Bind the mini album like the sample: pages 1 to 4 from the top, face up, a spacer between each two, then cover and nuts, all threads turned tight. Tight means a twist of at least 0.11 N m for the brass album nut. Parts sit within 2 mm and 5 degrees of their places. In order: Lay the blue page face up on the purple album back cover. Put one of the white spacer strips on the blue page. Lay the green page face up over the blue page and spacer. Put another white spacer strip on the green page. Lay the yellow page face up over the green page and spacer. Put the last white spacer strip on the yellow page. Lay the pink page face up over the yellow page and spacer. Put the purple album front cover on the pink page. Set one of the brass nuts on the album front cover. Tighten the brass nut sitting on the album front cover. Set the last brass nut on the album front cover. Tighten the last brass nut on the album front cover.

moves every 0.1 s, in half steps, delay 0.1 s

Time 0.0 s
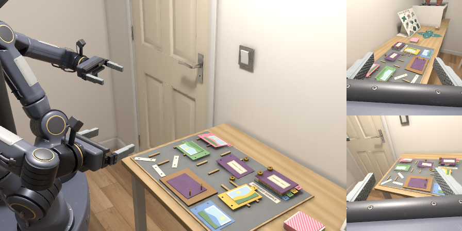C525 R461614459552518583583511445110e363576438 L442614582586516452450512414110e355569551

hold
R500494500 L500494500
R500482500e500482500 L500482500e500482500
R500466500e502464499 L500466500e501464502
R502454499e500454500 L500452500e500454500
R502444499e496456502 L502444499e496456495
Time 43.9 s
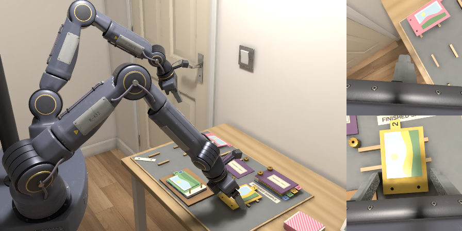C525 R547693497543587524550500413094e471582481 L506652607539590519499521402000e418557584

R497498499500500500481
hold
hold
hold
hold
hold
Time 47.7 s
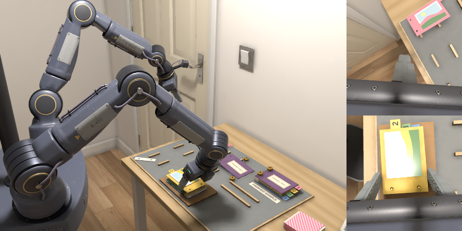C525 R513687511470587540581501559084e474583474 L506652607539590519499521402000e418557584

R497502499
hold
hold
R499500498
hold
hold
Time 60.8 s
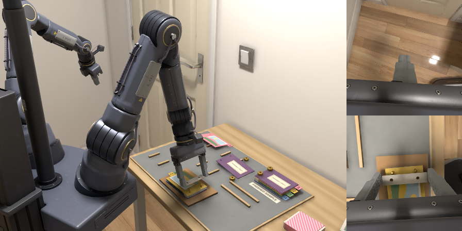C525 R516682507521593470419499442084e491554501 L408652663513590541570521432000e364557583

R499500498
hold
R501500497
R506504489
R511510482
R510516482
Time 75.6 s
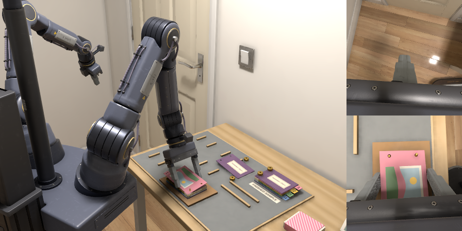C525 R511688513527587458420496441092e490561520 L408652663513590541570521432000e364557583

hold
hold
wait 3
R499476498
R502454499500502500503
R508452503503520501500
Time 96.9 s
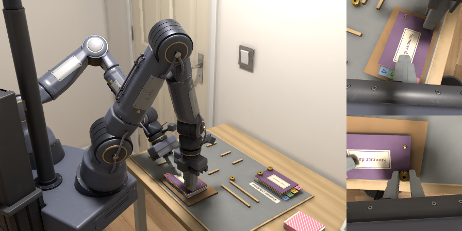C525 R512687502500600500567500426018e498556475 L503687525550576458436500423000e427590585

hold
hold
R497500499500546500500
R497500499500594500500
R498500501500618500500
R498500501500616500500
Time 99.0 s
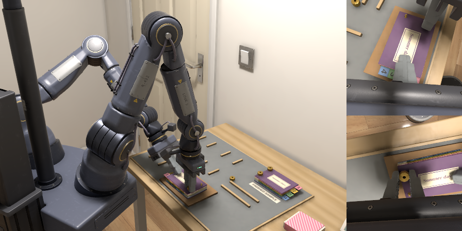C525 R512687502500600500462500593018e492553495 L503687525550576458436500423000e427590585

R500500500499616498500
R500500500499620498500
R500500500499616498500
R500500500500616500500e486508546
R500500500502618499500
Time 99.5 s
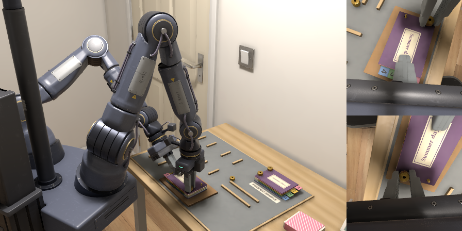C525 R512687502500600500562500578018e488553504 L503687525550576458436500423000e427590585

R500500500499616498500
R499500498499618498500
R497500499499616498500
R497500499500616500500
R497500499500616500500
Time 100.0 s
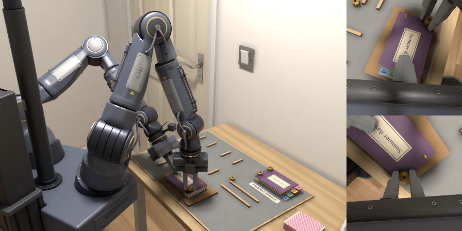C525 R512687502500600500599500484018e484556517 L503687525550576458436500423000e427590584

R497500499500610500510
R497500499500570500506
R497500499500526500500
R497500499500504500500
hold
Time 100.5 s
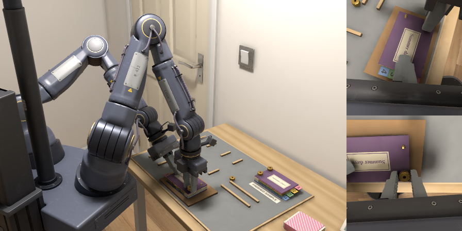C525 R512687502500600500562500422028e480561527 L503687525550576458436500423000e427590584

hold
hold
hold
R498498501500452500500
R498496501500406500500
R499496498500384500500
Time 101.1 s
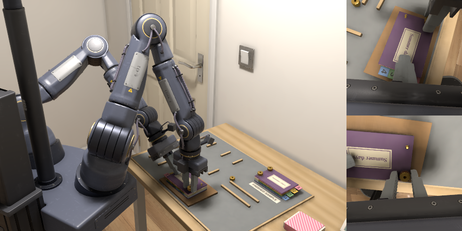C525 R512687503500600500584500446024e482559522 L503687525550576458436500423000e427590584

R499498498500384500500
R499498498500384500500
R499498498500386500500
R497498499500382500500
R498498501500384500500
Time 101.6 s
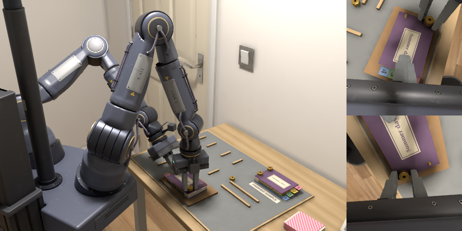C525 R512687502500600500589500546024e486554509 L503687525550576458436500423000e427590584

R497498499500382500500
R499500498500382500500
R497500499500386500500
R498498501500384500500
R497498499500386500500
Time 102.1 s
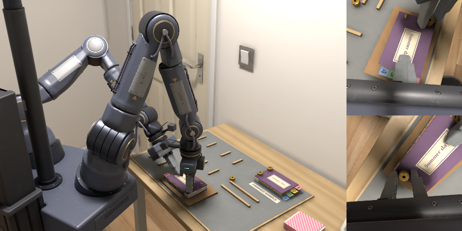C525 R512687502500600500503500600024e490553499 L503687525550576458436500423000e427590584

R499500498500384500500
R497500499500384500500
R497498499500384500500
R497498499500384500500
R497498499500386500500
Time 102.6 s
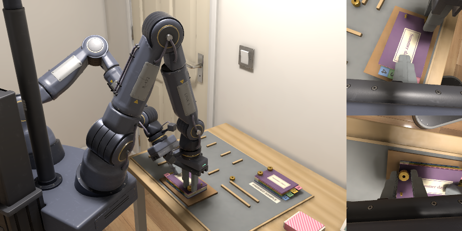C525 R512687502500600500420500559024e492553492 L503687525550576458436500423000e427590584

R498498501500386500500
R499498498500384500500
R499500498500382500500
R497500499500384500500
R498498501500386500500
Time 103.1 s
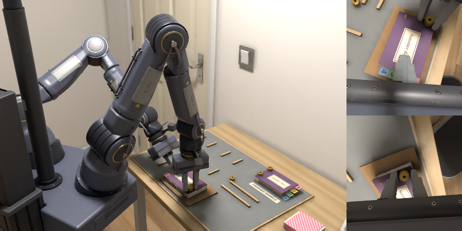C525 R512687502500600500409500460024e495553485 L503687525550576458436500423000e427590584

R497498499500386500500
R497498499500382500500
R497500499500382500500
R498498501502382499500
R498498501502384499500
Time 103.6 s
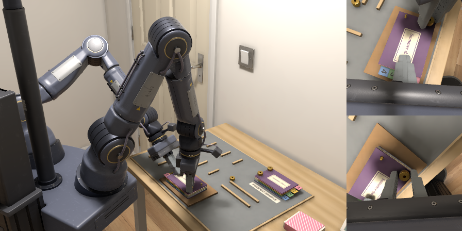C525 R512687502500600500490500400024e497555479 L503687525550576458436500423000e427590584

R497498499500386500500
R499500498500390500486
R499500498500430500500
R498498501500474500500
hold
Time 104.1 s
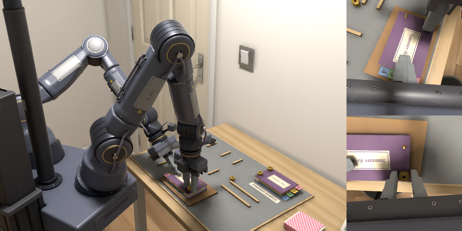C525 R512687502500600500567500426021e499556475 L503687525550576458436500423000e427590585

hold
hold
R498498501500508500500
R498498501500548500500e495496513
R498498501500590500500
R498498501500612500500
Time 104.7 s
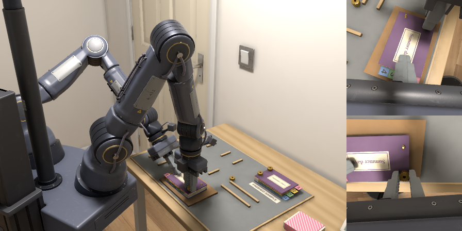C525 R512687502500600500557500418018e498556476 L503687525550576458436500423000e427590585

R498498501500618500500
R498498501499616498500
R498500501499618498500
R498500501500618500500
R498498501500618500500
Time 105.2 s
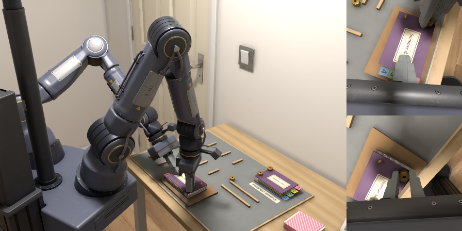C525 R512687502500600500449500414018e496554482 L503687525550576458436500423000e427590585

R498498501500616500500
R498500501500618500500
R496500502500618500500
R498498501500620500500
R498498501500618500500e489496534
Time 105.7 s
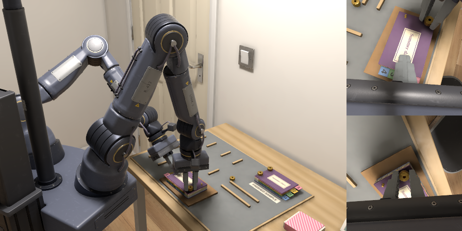C525 R512687502500600500400500492018e495553486 L503687525550576458436500423000e427590585

R498500501500616500500
R496498502500614500500
R498498501500614500500
R498500501500616500500
R498500501500620500500
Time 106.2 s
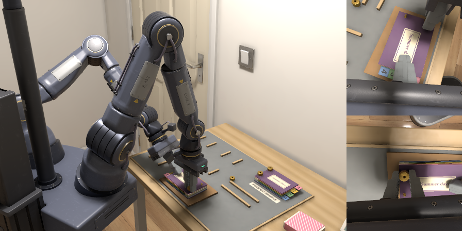C525 R512687502499600500443500582018e492553494 L503687525550576458436500423000e427590585

R497498499499618498500
R497498499499618498500
R497500499500616500500
R497500499500616500500
R496498500500616500500
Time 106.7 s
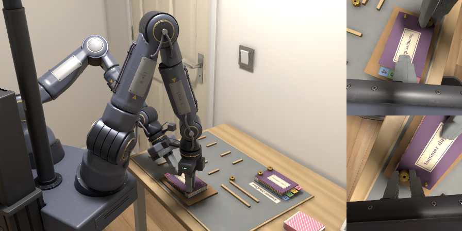C525 R512687502500600500554500584018e489553504 L503687525550576458436500423000e427590584

R496498500500618500500
R496500500500616500500
R497500499500618500500
R497500499500616500500
R497500499500614500500
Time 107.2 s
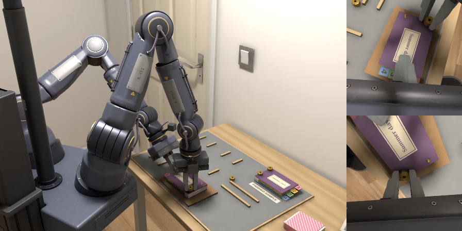C525 R512687502500600500600500504018e485555513 L503687525550576458436500423000e427590584

R496500500500616500500e475528569
R496498500500608500510
R496498500500570500506
hold
R497500499
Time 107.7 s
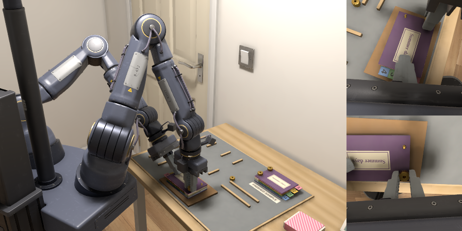C525 R512687502501600500563500423018e480561527 L503687525550576458436500423000e427590584

hold
hold
hold
R497498499500500500500
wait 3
R500500500500454500500
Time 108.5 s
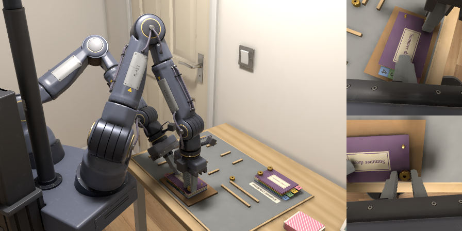C525 R512687502500600500562500422024e480561528 L503687525550576458436500423000e427590584

R500498500500406500500
R499498498500384500500
R499498498500384500500
R497500499500382500500
R498498501500384500500
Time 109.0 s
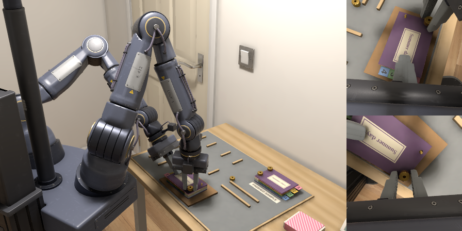C525 R512687502500600500599500485024e484556517 L503687525550576458436500423000e427590584

R497498499500382500500
R499498498500386500500
R497500499500384500500
R498500501500384500500
R497498499500384500500
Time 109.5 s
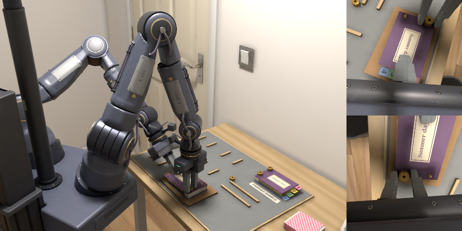C525 R512687502500600500562500579024e488553505 L503687525550576458436500423000e427590584

R499498498500384500500
R497498499500384500500
R498498501500384500500
R497498499500384500500
R497500499500386500500
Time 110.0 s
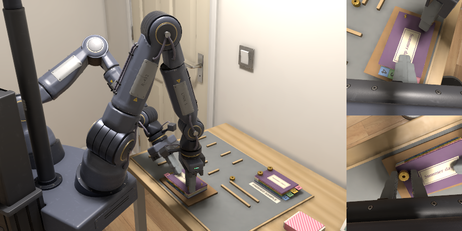C525 R512687503500600500451500587024e492553494 L503687525550576458436500423000e427590584

R497500499500386500500
R497498499500386500500
R497498499500384500500
R499498498500386500500
R499500498500384500500
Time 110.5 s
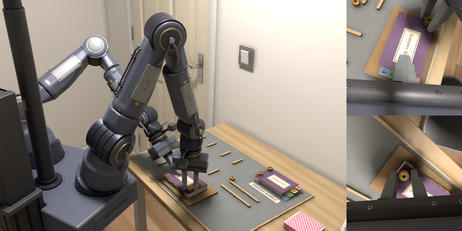C525 R512687502500600500400500501024e495553487 L503687525550576458436500423000e427590584

R498500501500384500500
R498498501500386500500
R497498499502382499500
R497498499502382499500
R497498499500384500500
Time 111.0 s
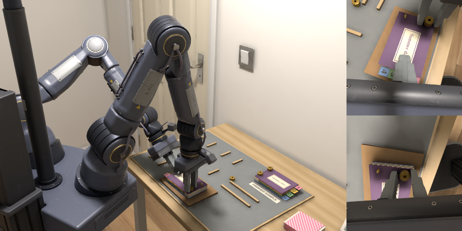C525 R512687502500600500450500413024e497554480 L503687525550576458436500423000e427590584

R498498501500384500500
R500500500500384500500
R497500499500382500500
R497498499500390500486
R497498499502430499500
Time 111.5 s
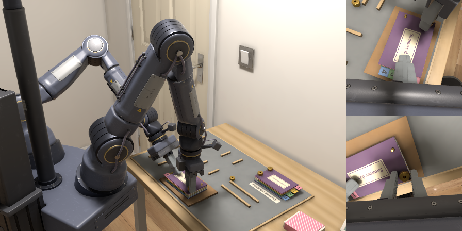C525 R512687502500600500542500409024e499556476 L503687525550576458436500423000e427590584

hold
R498498501500496500500
R498498501
hold
hold
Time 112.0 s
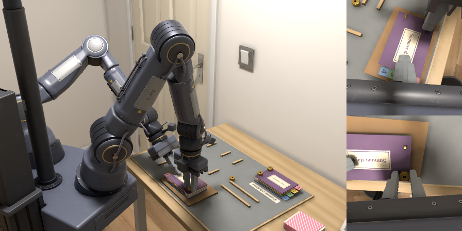C525 R512687502500600500568500426018e499556475 L503687525550576458436500423000e427590584

hold
R497500499500508500500
R497500499500548500500
R497500499500590500500
R497500499500612500500e494494525
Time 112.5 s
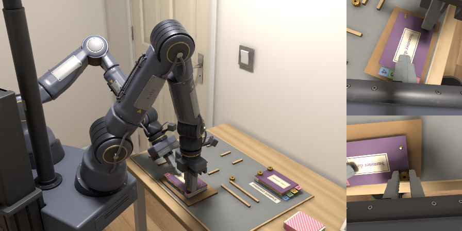C525 R512687502500600500549500413018e499556475 L503687525550576458436500423000e427590584

R497500499500616500500
R497500499500616500500
R496500500500618500500
R496500502500616500500
R496500502500618500500
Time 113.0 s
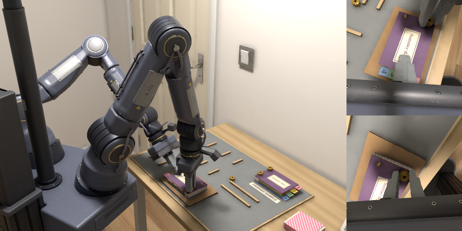C525 R512687502500600500449500414018e497554481 L503687525550576458436500423000e427590584

R496500502500616500500
R496500502500616500500
R498500501500618500500
R498500501500616500500
R498500501500618500500
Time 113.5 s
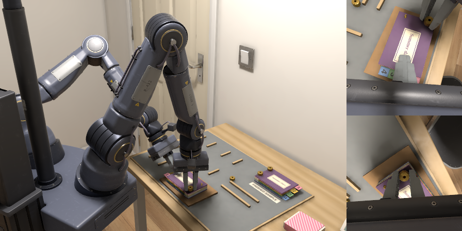C525 R512687502500600500400500503018e495553487 L503687525550576458436500423000e427590585

R498500501500616500500
R499500503500616500500
R499500503500618500500
R498500501502618499500
R498500501501616497500
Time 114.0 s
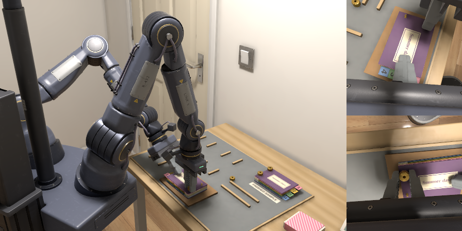C525 R512687502499600500454500589018e492553494 L503687525550576458436500423000e427590585

R500500500500616500500e487502539
R500500500500618500500
R500500500500616500500
R500500500499614498500
R500500500499614498500
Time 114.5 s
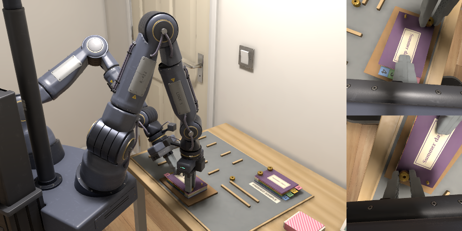C525 R512687502499600500554500584018e489553503 L503687525550576458436500423000e427590585

R499500498500616500500
R497500499500616500500
R497500499500618500500
R497500499500616500500
R497500499500616500500
